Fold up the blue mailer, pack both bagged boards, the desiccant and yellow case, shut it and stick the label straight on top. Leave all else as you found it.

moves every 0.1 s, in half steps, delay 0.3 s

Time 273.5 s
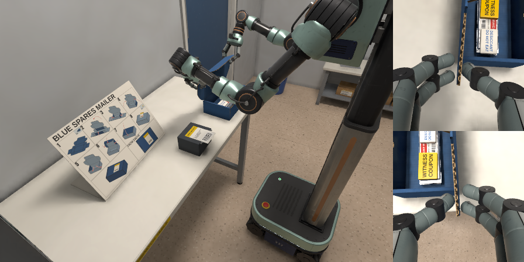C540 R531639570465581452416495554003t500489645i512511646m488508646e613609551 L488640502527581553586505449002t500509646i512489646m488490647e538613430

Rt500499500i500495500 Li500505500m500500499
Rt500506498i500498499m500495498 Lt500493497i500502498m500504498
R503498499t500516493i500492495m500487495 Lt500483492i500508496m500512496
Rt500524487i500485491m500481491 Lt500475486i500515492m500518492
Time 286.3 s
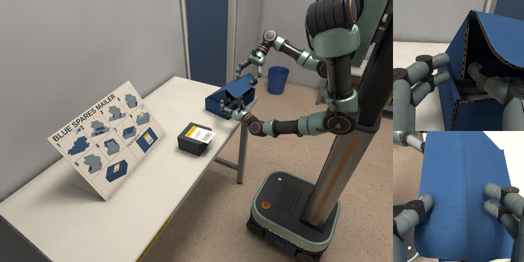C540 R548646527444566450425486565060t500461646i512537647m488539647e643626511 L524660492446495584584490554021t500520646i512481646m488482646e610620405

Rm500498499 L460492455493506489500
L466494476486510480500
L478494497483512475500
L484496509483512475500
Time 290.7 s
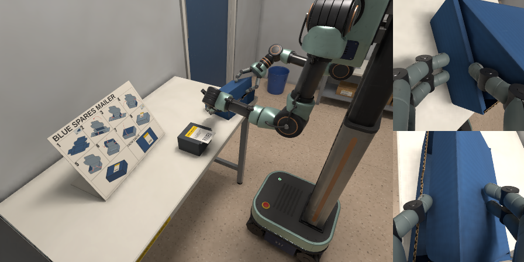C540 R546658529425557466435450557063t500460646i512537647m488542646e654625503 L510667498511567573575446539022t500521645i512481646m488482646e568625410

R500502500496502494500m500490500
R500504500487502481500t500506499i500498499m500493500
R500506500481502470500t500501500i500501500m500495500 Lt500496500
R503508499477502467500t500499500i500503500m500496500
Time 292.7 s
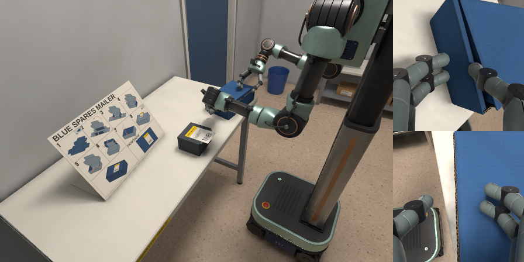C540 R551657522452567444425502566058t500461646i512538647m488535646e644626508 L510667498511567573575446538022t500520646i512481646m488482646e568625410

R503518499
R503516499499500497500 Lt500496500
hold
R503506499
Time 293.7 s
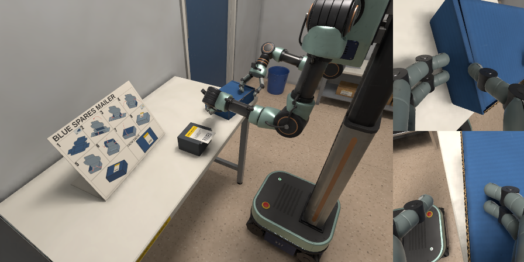C540 R553661521453567443425504566060t500461646i512538647m488538646e645626508 L510667498511567573575446539022t500520645i512481646m488481646e568625410

R501482498t500505500i500495500m500495500 L510474463513530513500t500503500
R500476500t500505500i500495500m500495500 L511474461516532514500
R498472506t500505500i500495500m500495500 L511474461516530516500
R494470513499500502500t500505500i500495500m500495500 L513474462518530517500
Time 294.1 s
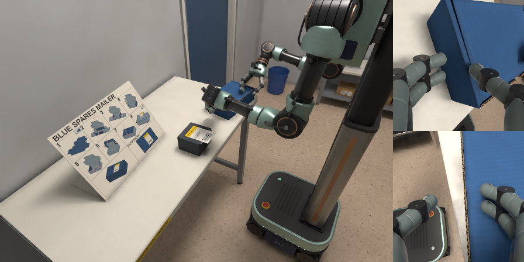C540 R553659521454567442425506566046t500468646i512531647m488533647e644626508 L511662494517565574582449526028t500522645i512477647m488477646e566624404

R490470518497498503500t500506500i500495500m500495500 L514476465518530515500
R487476521496496505500t500506500i500495500m500495500 L514480465520530515500
R480484527496496507500t500506500i500495500m500495500 L515486461522528516500
R475490530494494506500t500506500i500495500m500495500 L516490459522526516500
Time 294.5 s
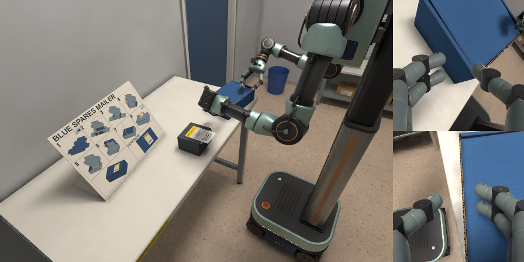C540 R551654522453567442425505566036t500474646i512526647m488528647e643626511 L513657487525559577590457504030t500524645i512477647m488477646e562621394

R475494531493492508500t500505500i500495500m500495500 L515492461523524518500
R474496533492492510500t500505500i500495500m500495500 L514492458525522519500
R475496531492494510500t500505500i500495500m500495500 L512494458525520519500
R475496531493494508500t500505500i500495500m500495500 L511496455526518522500
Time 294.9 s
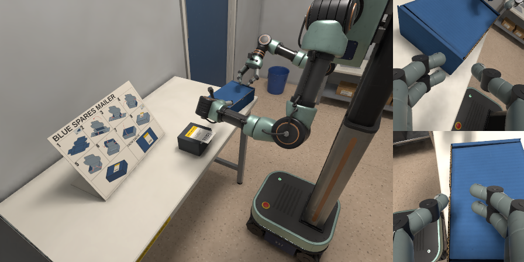C540 R546651529453561436422504562021t500482646i512519647m488521647e638626522 L516654477536548580593472476030t500524645i512477647m488477646e560616385

R475496531493494508500t500505500i500495500m500495500 L507496456528514522500
R473496531493492508500t500505500i500495500m500495500 L503496454528510522500
R472496533493492508500t500505500i500495500m500494500 L501494454528508524500
R475496531492494510500t500505500i500495500m500494500 L496492456527506526500
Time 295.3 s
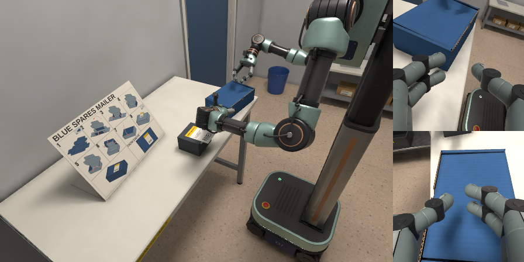C540 R540650536453554431418502558009t500488646i512513647m488515647e633623531 L518653468540538584591493460030t500524645i512477647m488477646e559612376

R480496527495496509500t500504500i500495500m500494500 L494494456528504529500
R491498514i500495500m500494500 L491496457526502530500
Rt500503499i500497499m500497499 L488496460524498529500
R503498497500500500500t500510495i500492496m500493496 L485498463523496531500
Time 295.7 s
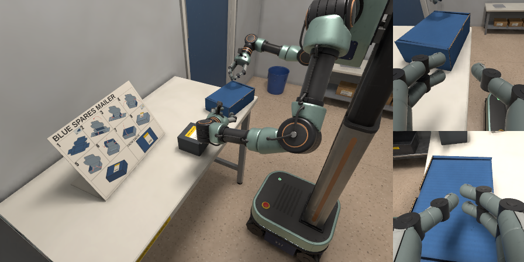C540 R534649543453547425415500553000t500494646i512508647m488509647e626620539 L517652458537527589588519457030t500524645i512477647m488477646e559606369

Rt500514493i500489495m500490495 L482502464521496532500
Rt500521488i500484492m500484492 L482506466519494532500
Rt500513492i500489495m500489495 L482508466519492532500
Rt500505497i500496498m500496498 L481510468518492534500
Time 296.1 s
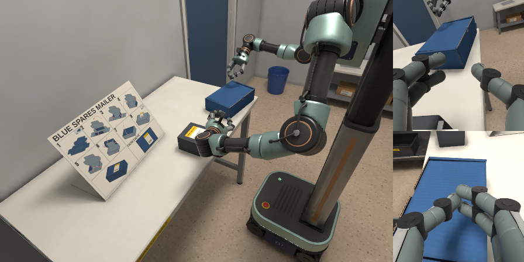C540 R533649543453547425415500553000t500497644i512504646m488504645e625619540 L513651450530519594581546465030t500524645i512477647m488477646e559603365

Rt500498500i500501500m500501500 L483512469516492535500
L484514471514490534500
L486516472512488534500
Ri500499500 L488518473511488535500
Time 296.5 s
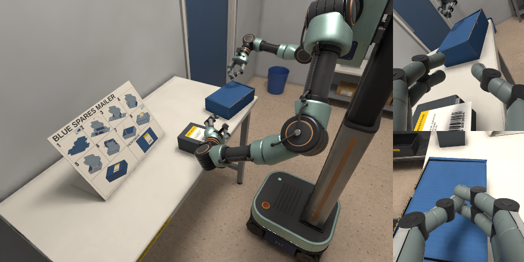C540 R533649543453547425415500553000t500497644i512504646m488504645e625619540 L508654442520512597569569477030t500524645i512477647m488477646e559603365

L490520473509488535500
L490520473509488535500
L490518473507486534500
L490520473505486535500
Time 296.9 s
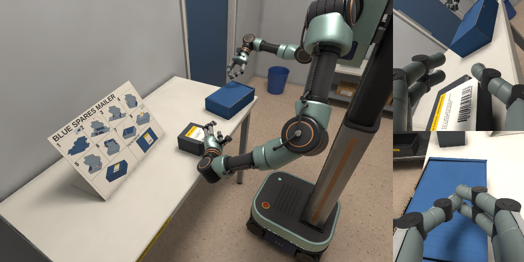C540 R533649543453547425415500553000t500496644i512505646m488505645e625619540 L504657437510508599552584488030t500524645i512477647m488477646e560604366

L493520472505486535500
L495518471503486535500
Rm500499500 L497518472501484534500
Rt500502500i500498499 L497520472501484534500
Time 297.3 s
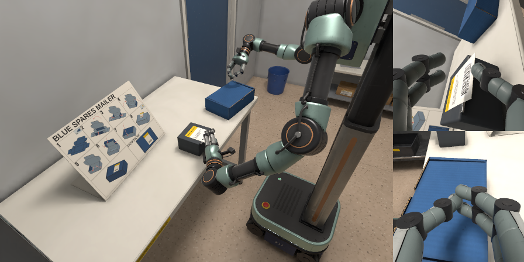C540 R533649543453547425415500553000t500496644i512505646m488505645e625619540 L501662431499503600529596497030t500524645i512477647m488477646e561607369

L499516477499486529500
L499506489
hold
L502498501500500500500
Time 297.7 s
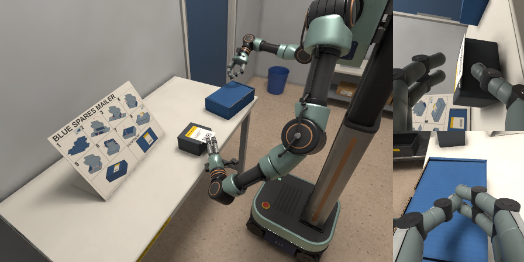C540 R533649543453547425415500553000t500496645i512504646m488505646e625619540 L500667424486500599502600500030t500524645i512477647m488477646e562608370

hold
hold
Rt500501499i500499500
L504498501
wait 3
Ri500498499 L497498533t500496500i500506499m500504500
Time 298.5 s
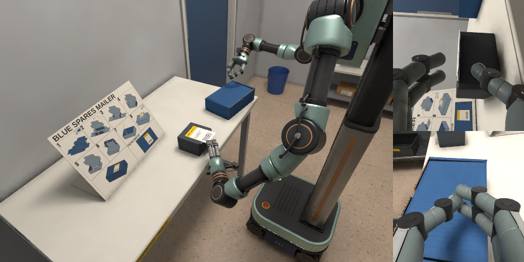C540 R533649543453547425415500553000t500496645i512505646m488505646e625619540 L500667424485500599500600500030t500524645i512477647m488477646e562608370

L491498563
L493498559t500496500i500505500m500504500
L495498539t500496500i500504500m500504500
L500498519t500496500i500504500m500504500
Lt500496500i500505500m500504500
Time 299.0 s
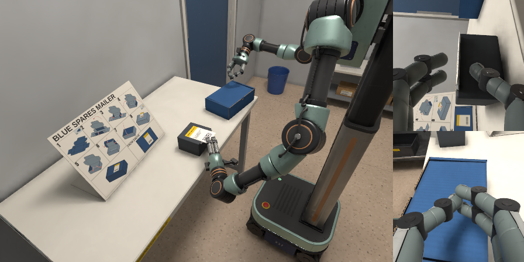C540 R533649543453547425415500553000t500496645i512504646m488505646e625619540 L498667434485500599500600500022t500520645i512482646m488480646e563611373

Lt500496500i500504500m500504500
Lt500496500i500504500m500504500
Lt500496500i500505500m500504500
Lt500496500m500504500
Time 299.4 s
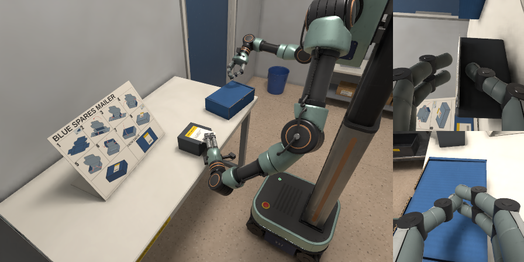C540 R533649543453547425415500553000t500496645i512504646m488505646e625619540 L498667436485500599500600500014t500516645i512486646m488484646e563611374

Lt500496500i500505500m500504500
Lt500496500i500505500m500504500
Lt500496500m500505500
Lt500496500i500500499m500505500
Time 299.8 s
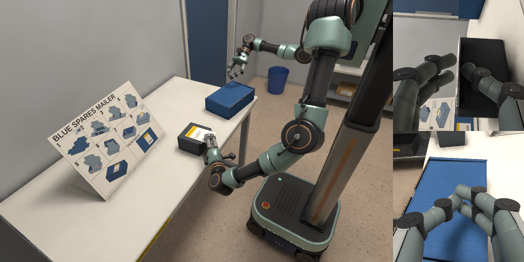C540 R533649543453547425415500553000t500496645i512504646m488505646e625619540 L498667436485500599500600500004t500511645i512491647m488489646e563611374

L502496501t500500499i500502499m500501500
L502486501t500492496i500509496m500506497
L502474501t500483491i500516493m500513493
L502466501t500477486i500520490m500517491
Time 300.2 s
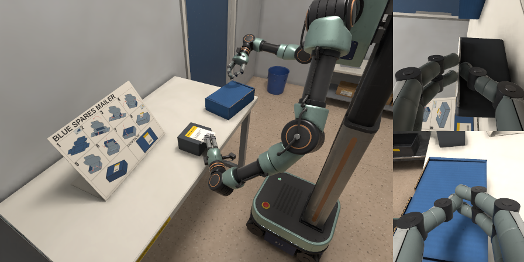C540 R533649543453547425415500553000t500496645i512504646m488505646e625619540 L498667436485500599500600500000t500508645i512492647m488493647e563611374

L504462499499500497500
L504452506496500492500
L506446515492500485500t500484491i500513494m500512494
L512450532491500482500t500486493i500511495m500511495
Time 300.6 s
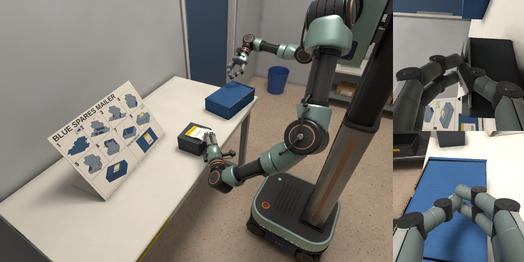C540 R533649543453547425415500553000t500496645i512504646m488505646e625619540 L498661436485501599501600499000t500506644i512496646m488495645e565607367

L521454549490500480500
L526458560490500480500
L525462557491500482500
L516476533495500490500
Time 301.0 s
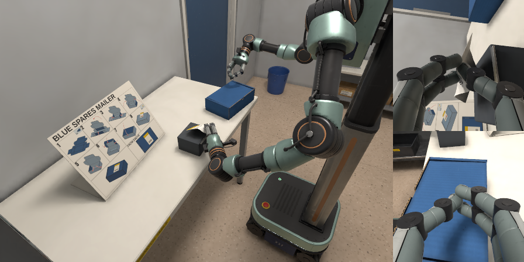C540 R533649543453547425415500553000t500496645i512504646m488505646e625619540 L499652441485508599512599493000t500506644i512496646m488495645e565597357

hold
hold
hold
L502498501
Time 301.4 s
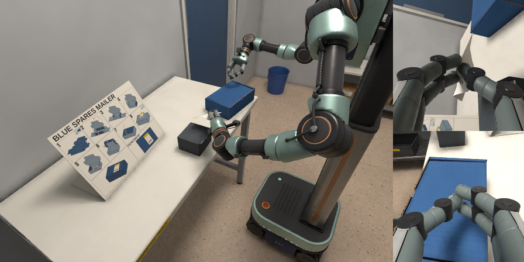C540 R533649543453547425415500553000t500496645i512504646m488505646e625619540 L503646451487515598523597488000t500506644i512496646m488495645e565592354

hold
B500496502
B501484508
B502469515
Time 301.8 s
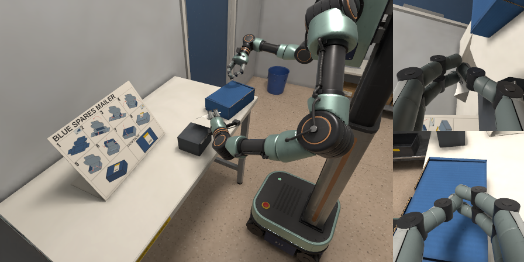C540 R533649543453547425415500553000t500496645i512504646m488505646e625619540 L503646450487515598523597488000t500506644i512496646m488495645e565593354

B502463519
B502468516
B501481509
hold
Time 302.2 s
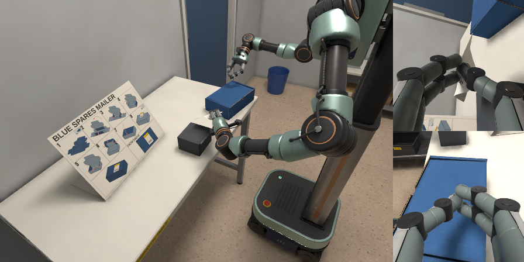C540 R535649546456548424414500550000t500496645i512504646m488505646e628619549 L507646453484515598523597489000t500506644i512496646m488495645e574593361

hold
hold
hold
hold
